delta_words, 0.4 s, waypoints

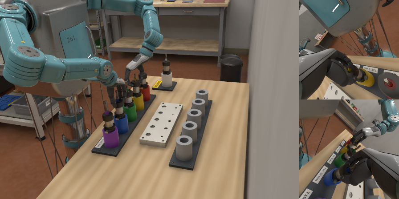R -165 547 1019, 0 100 0, 43 0 90, 33, tips 16 22 124, 24 70 126, 7 71 126. L -101 547 1209, 0 100 0, 85 0 53, 33, tips 15 -23 124, 24 -70 125, 7 -71 125. Base. Camera 702, -3 47 88, 100 6 0

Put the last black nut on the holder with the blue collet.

R down 1 cw 41 close 16t502527492i498485496m499487496 L left 1 down 1 near 1 cw 41 close 15t503470490i498515496m500514495 B500500500
